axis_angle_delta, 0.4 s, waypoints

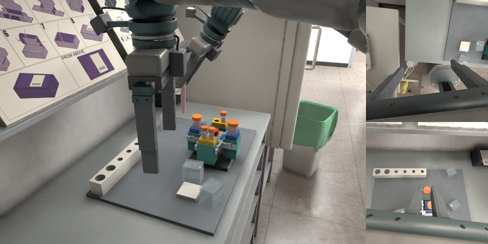R 669 -238 1190, 51 -21 -84, -39 -92 -1, 20. L 635 204 1231, 0 0 -100, 0 -100 0, 128. Base. Camera 523 620 1484, 15 -88 -45, -99 -16 -2

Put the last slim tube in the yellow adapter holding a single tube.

right position: -9.2 -5.7 0.1; rotation: -0.03 0.12 -0.99 5.0; gripper: 1.7
left position: 0.0 0.0 0.0; rotation: 0.07 -1.00 0.01 0.1
base: 0.0 0.0 0.0
